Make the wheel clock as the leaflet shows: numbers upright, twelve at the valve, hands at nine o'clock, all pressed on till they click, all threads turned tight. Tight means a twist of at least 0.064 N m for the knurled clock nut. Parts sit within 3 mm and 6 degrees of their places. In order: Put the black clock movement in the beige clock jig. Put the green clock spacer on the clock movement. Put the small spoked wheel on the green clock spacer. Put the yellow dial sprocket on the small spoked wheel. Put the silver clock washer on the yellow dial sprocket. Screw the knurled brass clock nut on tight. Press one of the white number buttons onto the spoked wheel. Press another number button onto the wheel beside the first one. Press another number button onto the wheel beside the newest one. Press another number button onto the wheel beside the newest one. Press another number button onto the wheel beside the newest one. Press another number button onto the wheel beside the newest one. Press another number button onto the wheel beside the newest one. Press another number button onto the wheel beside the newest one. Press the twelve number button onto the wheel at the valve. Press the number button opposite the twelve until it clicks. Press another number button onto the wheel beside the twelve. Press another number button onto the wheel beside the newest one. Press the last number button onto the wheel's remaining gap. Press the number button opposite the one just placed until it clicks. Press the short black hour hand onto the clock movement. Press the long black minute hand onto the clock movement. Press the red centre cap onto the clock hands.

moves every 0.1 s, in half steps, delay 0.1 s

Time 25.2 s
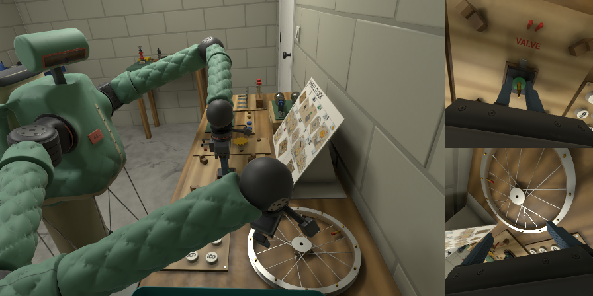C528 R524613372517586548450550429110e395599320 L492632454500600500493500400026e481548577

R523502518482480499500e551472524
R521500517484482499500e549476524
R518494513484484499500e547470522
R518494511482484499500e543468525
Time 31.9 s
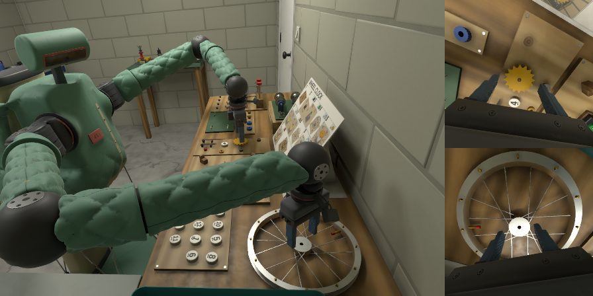C528 R539632373500600499415500447062e418571334 L508631516501600500512500401084e464551633

R496526499500502500500
R498520500
R498512502
hold
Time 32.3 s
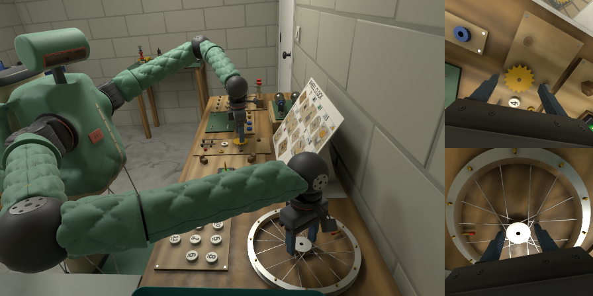C528 R539637372500600500415500447062e417574334 L508631516501600500512500401084e464551633

hold
R498496502500500500460
R498496502500500500460
R498496502500500500460
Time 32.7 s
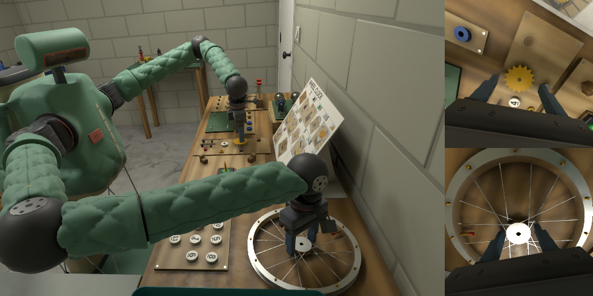C528 R539638373500600500415500447062e417574334 L508631516501600500512500401084e464551633

R498496502500500500460
R498496502500500500490
R498496502500500500490
R498496502500500500490
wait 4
R498486502
R498474502
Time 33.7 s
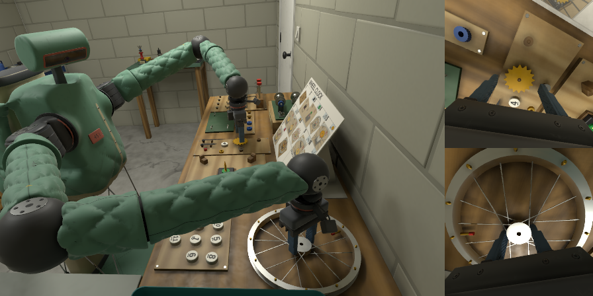C528 R539638373500600500415500447047e418574334 L508631516501600500512500401084e464551633

R498450502
R494432503
R483414507
R468416512
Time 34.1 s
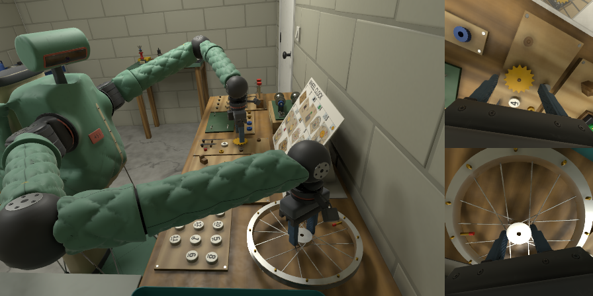C528 R538628373500600500415500447047e417572334 L508631516501600500512500401084e464551633

R445434520e478478490
R423458525500504500500
R405478529500508500500
R396490534500512500500
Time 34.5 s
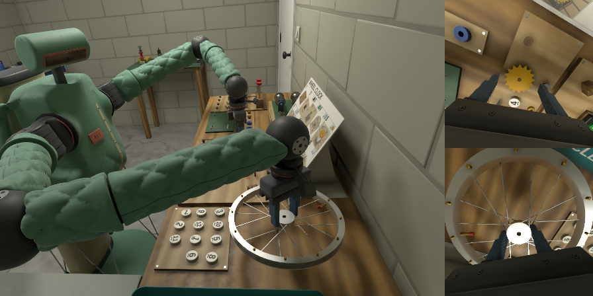C528 R526617377500600499414500449047e410567330 L508631516501600500512500401084e464551633

R400494542502514502500
R401496552502516502500e462504480
R414498566500518502500e478498490
R423498580500520500500e493498497
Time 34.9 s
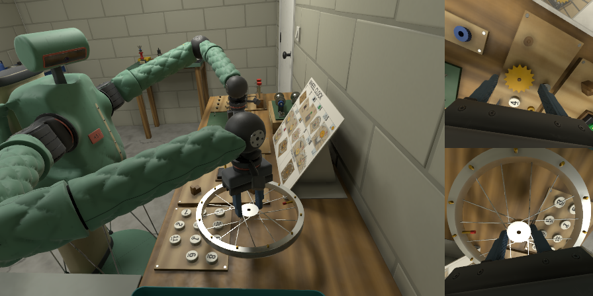C528 R506617386500600500409500459047e397568323 L508630516501600500512500401084e464551633

R437496594500520500500e516492509
R454494599500520502500
R469496605500520502500
R478496609500518500500
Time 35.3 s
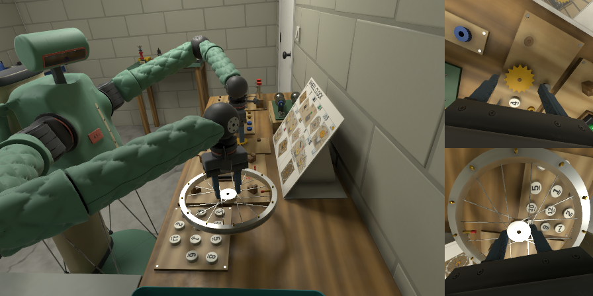C528 R494617405500600500404500473047e397567323 L508631516501600500512500401084e464551633

R487496612500516500500e570482541
R493494611502516500500e576478550
R497494610502512500500e576478552
R497496612500508500500e581480559
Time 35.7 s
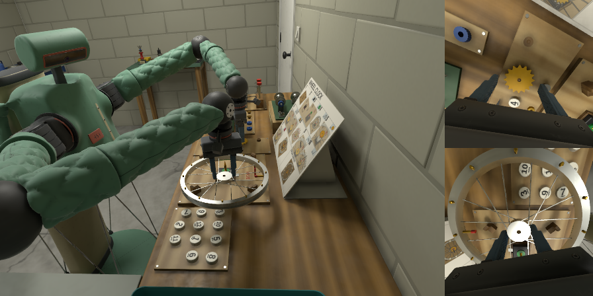C528 R492617427500600500401500485047e408562330 L508631516501600500512500401084e464551633

R496496604500504500500e577484560
R497496590e564488552
R496496572
R497496555
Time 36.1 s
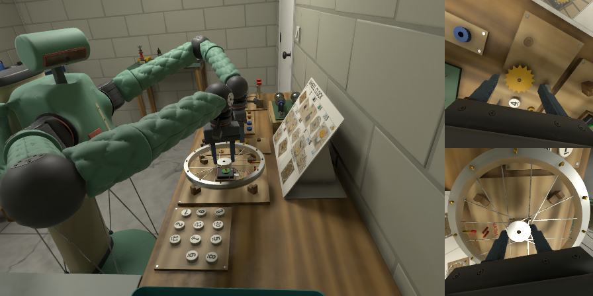C528 R492617448500600500401500488047e422558340 L508631516500600500512500401084e464551632

R498500535
R497502519
R497502507
hold
